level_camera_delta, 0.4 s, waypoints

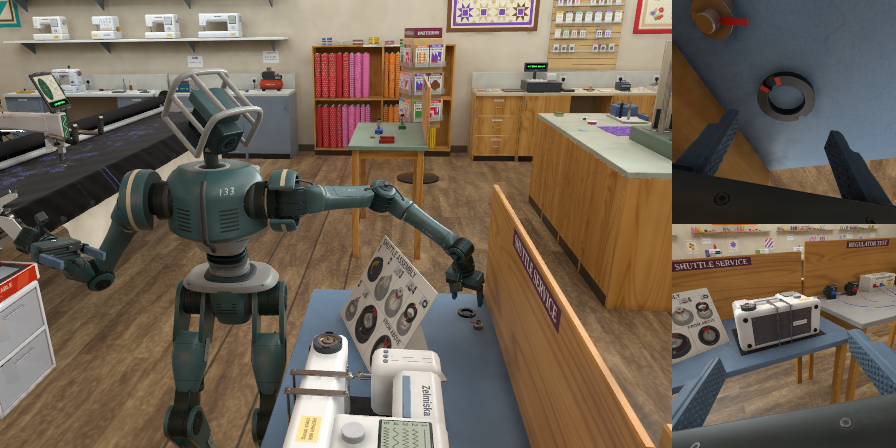R -649 544 1276, 87 7 -49, -47 -18 -86, 110. L 413 839 1603, 21 94 28, -80 0 61, 78. Base. Camera 894, -1 34 94, 100 2 0

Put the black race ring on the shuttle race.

R500500500 L501538499498499500500 B500500500
